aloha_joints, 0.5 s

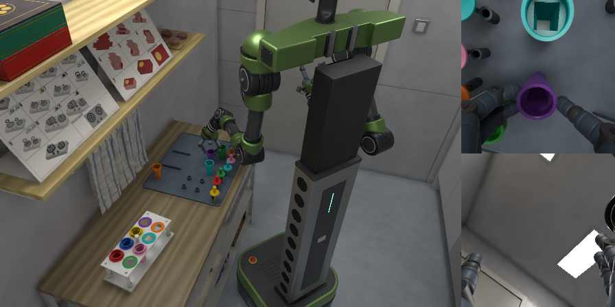R joints 0 -44 132 1 40 -2, 304 -222 1351, 20 -1 98, -98 1 20, 126, tips 0 -75 146, 12 74 147, -12 74 147. L joints -10 1 90 -38 -77 -108, 498 212 860, 0 0 -100, 53 85 0, 39, tips 0 28 145, 12 -28 147, -12 -28 147. Torso joints 747. Base. Camera -906 925 2122, 67 -40 -63, -51 -86 1
[-0.178, 0.014, 1.577, -0.658, -1.349, -1.876, 0.31, 0.000, 0.028, 0.145, 0.012, -0.028, 0.147, -0.012, -0.028, 0.147, -0.008, -0.761, 2.311, 0.026, 0.698, -0.026, 1.00, 0.000, -0.075, 0.146, 0.012, 0.074, 0.147, -0.012, 0.074, 0.147, 0.747, 0.000, 0.000, 0.000]

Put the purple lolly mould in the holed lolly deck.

[-0.171, 0.006, 1.753, -0.642, -1.480, -1.982, 0.19, 0.000, 0.023, 0.144, 0.012, -0.024, 0.146, -0.012, -0.024, 0.146, -0.008, -0.761, 2.311, 0.026, 0.699, -0.026, 1.00, 0.000, -0.075, 0.146, 0.012, 0.074, 0.147, -0.012, 0.074, 0.147, 0.747, 0.000, 0.000, 0.000]
